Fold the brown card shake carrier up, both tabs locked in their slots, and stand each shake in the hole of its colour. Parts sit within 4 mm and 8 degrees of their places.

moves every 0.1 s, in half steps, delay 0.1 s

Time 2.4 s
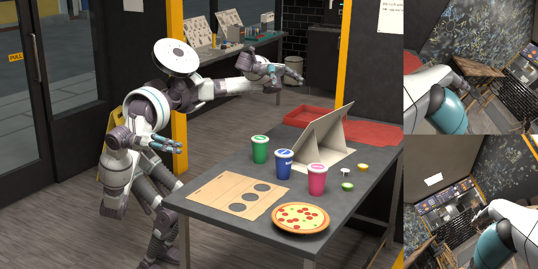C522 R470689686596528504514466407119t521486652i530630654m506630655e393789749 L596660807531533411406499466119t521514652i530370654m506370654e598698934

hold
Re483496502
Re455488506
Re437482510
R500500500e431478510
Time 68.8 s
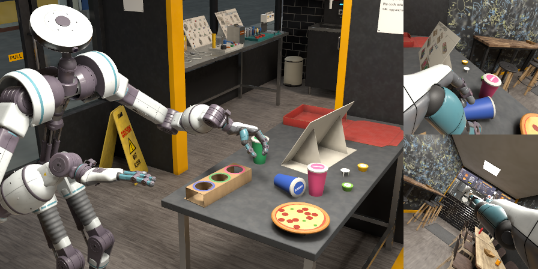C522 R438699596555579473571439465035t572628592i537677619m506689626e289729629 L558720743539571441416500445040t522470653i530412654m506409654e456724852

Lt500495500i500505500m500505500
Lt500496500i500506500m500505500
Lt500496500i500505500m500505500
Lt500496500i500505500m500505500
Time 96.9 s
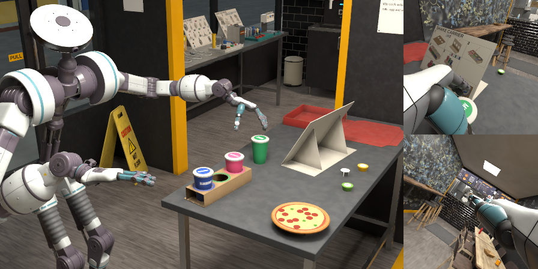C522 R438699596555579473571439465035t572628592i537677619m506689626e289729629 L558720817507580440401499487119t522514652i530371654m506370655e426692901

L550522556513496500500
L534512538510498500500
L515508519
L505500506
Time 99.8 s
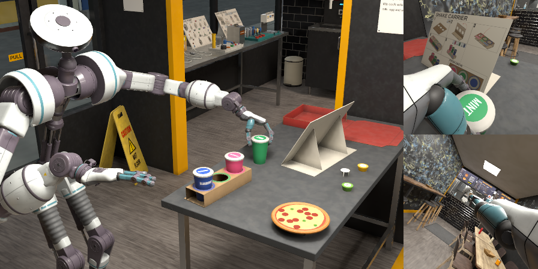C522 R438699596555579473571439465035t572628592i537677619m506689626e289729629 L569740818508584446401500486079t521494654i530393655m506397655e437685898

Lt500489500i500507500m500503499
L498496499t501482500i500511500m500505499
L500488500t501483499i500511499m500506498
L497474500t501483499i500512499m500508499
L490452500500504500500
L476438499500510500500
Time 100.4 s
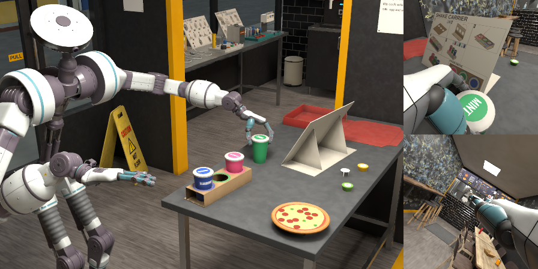C522 R438699596555579473571439465035t572628592i537677619m506689626e289729629 L569739818508584446401500486074t521491653i530396655m506398654e436685898

L462426496500518500500
L449430488500522500500
L437440474500526500500
L425462457499526502500e473512509
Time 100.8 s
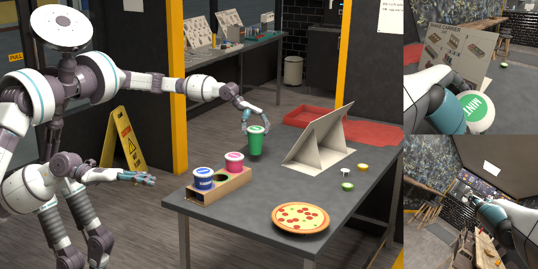C522 R438699596555579473571439465035t572628592i537677619m506689626e289729629 L562725817503584446400500496074t521491653i530396655m506398655e432685900

L421480442499526502500e477510507
L418490432499526502500e481510505
L418496427499526502500e485510503
L416498425499526502500e489510501
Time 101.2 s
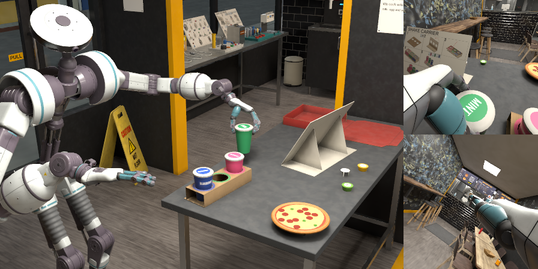C522 R438699596555579473571439465035t572628592i537677619m506689626e289729629 L546721807493584446401500513074t521491653i530396655m506398655e427688902

L417498424499526502500e493504502
L416498425499526502500e496500502
L416498425499526502500e502496501
L420496423499524502500e508494499
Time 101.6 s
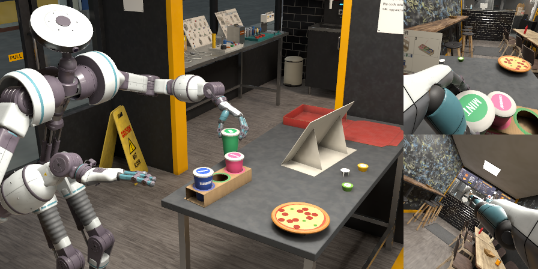C522 R438699596555579473571439465035t572628592i537677619m506689626e289729629 L528721792484584448405500530074t521491653i530396655m506398655e425689902

L426498423499524502500e517488498
L441496416499526502500e538472494
L460498411499526502500e567446486
L483498421499522502500e573434483
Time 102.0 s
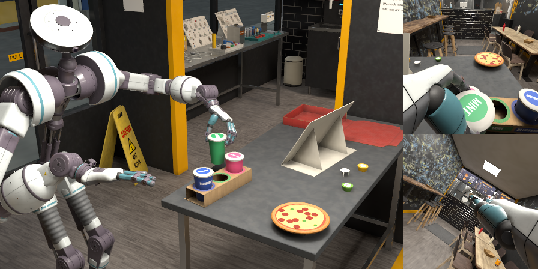C522 R438699596555579473571439465035t572628592i537677619m506689626e290729629 L513720776475584452411500546074t521491653i530396655m506398655e429686902

L499498446499514502500t503483500
L506496469498508499500
L507498478498506499500
L505496476498506499500
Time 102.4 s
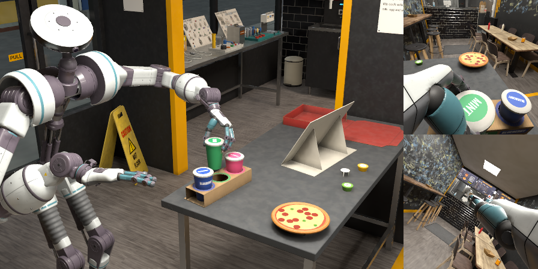C522 R438699596555579473571439465035t572628592i537677619m506689626e290729629 L511721764470584455417500556074t522491653i530396655m506398655e441674899

L507496475499506502500
L508498473500506500500e543422483
L508498473500506500500e552382475
L508496476500506500500e558350464
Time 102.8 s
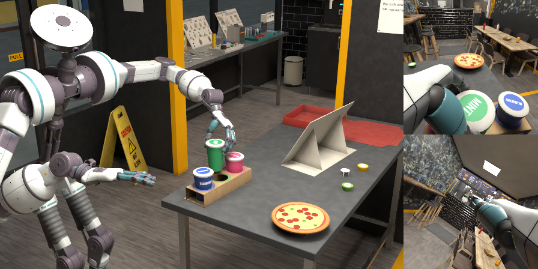C522 R438699596555579473571439465035t572628592i537677619m506689626e290729629 L512721759467584456420500560074t522491653i530396655m506398655e449663896

L510496475500506500500e560352448
L513498467500508500500e558388438
L513498460498510499500t501483499e552426439
L512500461500510500500
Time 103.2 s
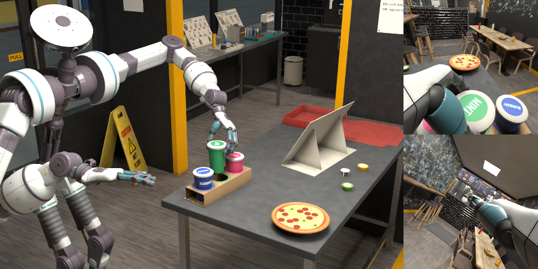C522 R438699596555579472571438465035t572628592i537677619m506689626e290729629 L514720754465584458423500564074t522491653i530396655m506398655e461634886

L511496466500508500500
L509496472500506500500
L505498484
L502496494
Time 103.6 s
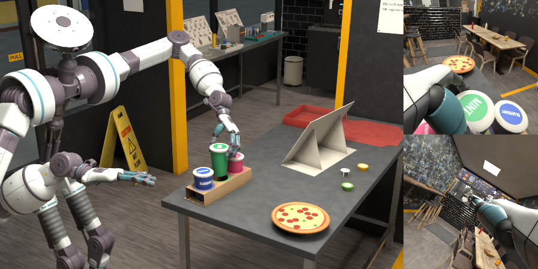C522 R438699596555579473571439465035t572628592i537677619m506689626e290729628 L516721746462584461427499568074t522491653i530396655m506398655e468629877

hold
hold
hold
L498508499
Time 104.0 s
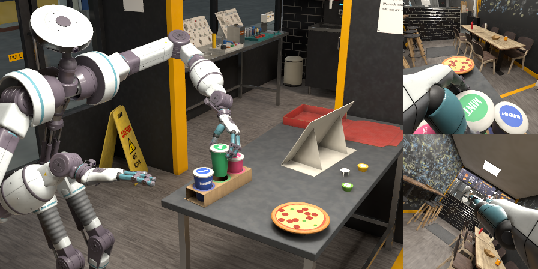C522 R438699596555579473571439465035t572628592i537677619m506689626e290729628 L516720746463584461427500569074t522491653i530396655m506398655e469628877

L496520499
L497540500
L499552502
L499562502
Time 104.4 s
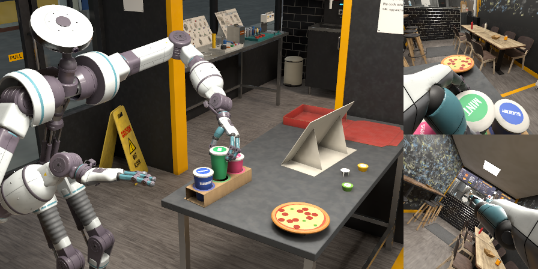C522 R438699596555579473571439465035t572628592i537677619m506689626e290729628 L516725745463584461427500569074t522491653i530396655m506398655e470630876

L499560502
L500548500
L499534502
L500520500
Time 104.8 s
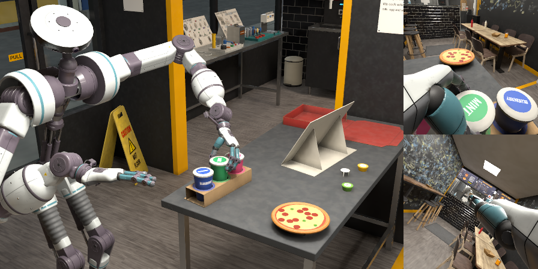C522 R438699596555579473571439465035t572628592i537677619m506689626e290729628 L515737746462584461427499569074t522491653i530396655m506398655e473635873

L499514502
Lt500483500
hold
hold
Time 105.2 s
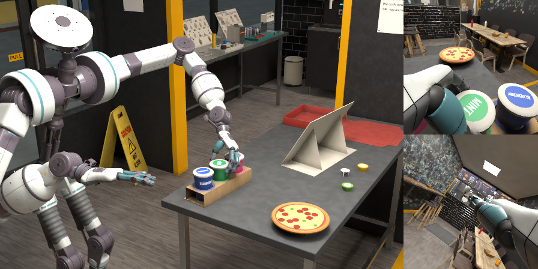C522 R438699596555579473571439465035t572628592i537677619m506689626e290729629 L515740746463584460427500569074t522491653i530396655m506399655e474637872

hold
Lt499487500i499508500m501505499
L500502500t500495500i500503500m500502500
L500500500t500501500i500499500m500499500
L502496501
L503494502t500501500i500499500m500499500
L505488506i500499500m500499500
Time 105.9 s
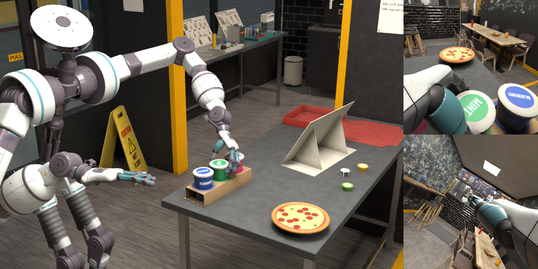C522 R438699596555579473571439465035t572628592i537677619m506689626e290729629 L516739746463584460427500568077t522494653i530395655m506397655e474636872

L512474514t500502500i500497500m500497500
L520458520t500506500i500492500m500491500
L528440529t500510500i500488500m500487500
L532428534t500513499i500486499m500486499
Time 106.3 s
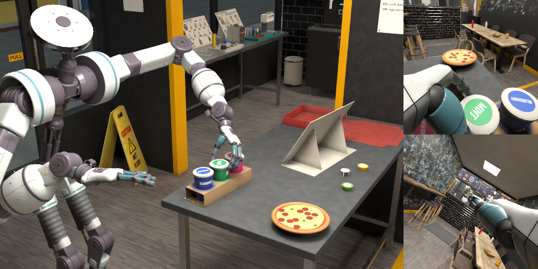C522 R438699596555579473571439465035t572628592i537677619m506689626e290729628 L518733749463584460427500568088t522498653i530389655m506392655e471636875

L520416536t500511500i500489500m500487500
L501410531t500509499i500495501m500488500
L479406524t500505499i500496500m500489500
L464410518i500495499
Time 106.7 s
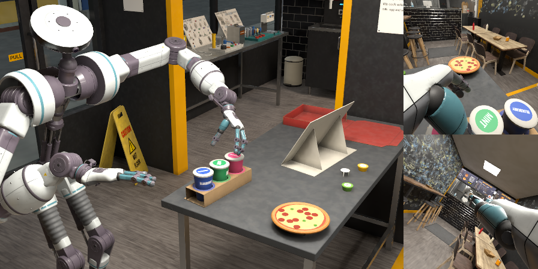C522 R438699596555579473571439465035t572628592i537677619m506689626e289729629 L521716756463584460427500568117t522512652i530375655m506375655e463638885

L463430512
L474454508
L488478503
hold
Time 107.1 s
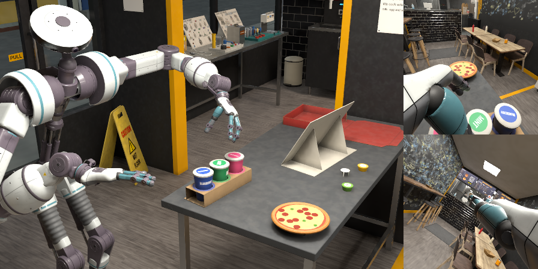C522 R438699596555579473571438465035t572628592i537677619m506689626e289729629 L515703758463584460427500568119t522514652i530371654m506370654e454649893

hold
L500500500
hold
hold
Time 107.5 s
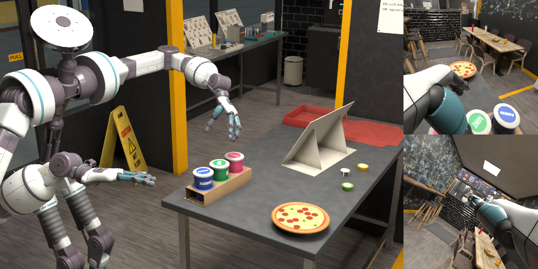C522 R438699596555579473571439465035t572628592i537677619m506689626e290729628 L515703758463584461427500569119t522514652i530370654m506370654e454649893

hold
hold
hold
hold
